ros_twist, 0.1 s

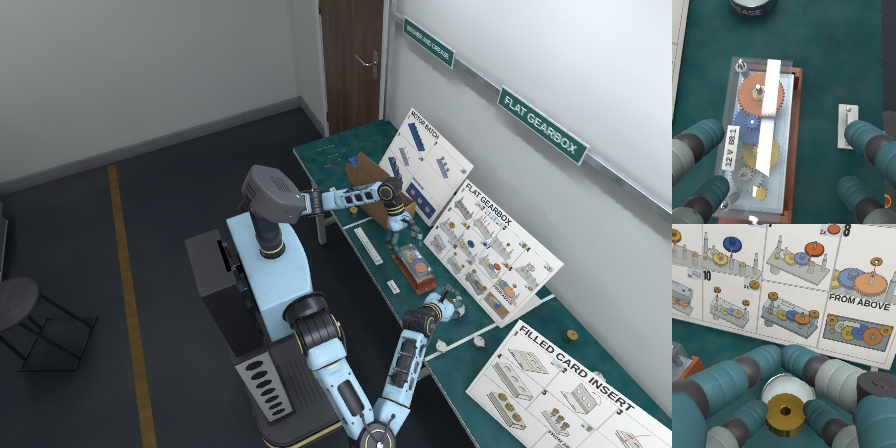R 512 -226 164, 80 32 -51, 37 -93 0, 0, tips 18 -8 131, 19 5 130, -19 18 131, -19 -17 131. L 504 17 134, 5 -54 -84, -100 -8 -1, 66, tips 19 41 131, 19 -41 131, -19 -41 131, -19 41 131. Base. Camera -24 -658 1259, 24 60 -76, 91 -42 -4

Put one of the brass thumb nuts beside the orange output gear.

right_twist: {linear: {x: 0.010, y: 0.113, z: -0.031}, angular: {x: 0.06, y: -0.18, z: -0.56}}
right_gripper: {position: 0.000}
right_thumb: {thumb_x: 0.000, thumb_y: 0.000, thumb_z: 0.000}
right_index: {index_x: 0.000, index_y: 0.000, index_z: 0.000}
right_middle: {middle_x: 0.000, middle_y: 0.000, middle_z: 0.000}
right_ring: {ring_x: 0.000, ring_y: 0.000, ring_z: 0.000}
left_twist: {linear: {x: -0.108, y: 0.219, z: 0.016}, angular: {x: -0.31, y: -0.06, z: 0.62}}
left_gripper: {position: 0.067}
left_thumb: {thumb_x: 0.000, thumb_y: 0.000, thumb_z: 0.000}
left_index: {index_x: 0.000, index_y: 0.000, index_z: 0.000}
left_middle: {middle_x: 0.000, middle_y: 0.000, middle_z: 0.000}
left_ring: {ring_x: 0.000, ring_y: 0.000, ring_z: 0.000}
cmd_vel: {linear: {x: 0.000, y: 0.000}, angular: {z: 0.00}}
